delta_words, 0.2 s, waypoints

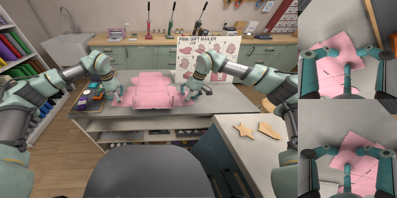R 234 430 436, -12 99 1, -99 -12 -2, 45, tips 0 -32 133, 26 15 133, -26 15 132. L -190 430 427, 12 99 0, -99 12 -2, 46, tips 0 32 133, 26 -15 133, -26 -15 133. Base. Head 0 45. Camera 1293, 0 71 70, 100 0 0

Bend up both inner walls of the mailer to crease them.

R left 2 down 1 near 6 tipleft 2 close 1t500502500i500500500m500500500 L right 1 down 1 near 4 tipright 1 close 2t500498500i500500500m501500500 B500500500
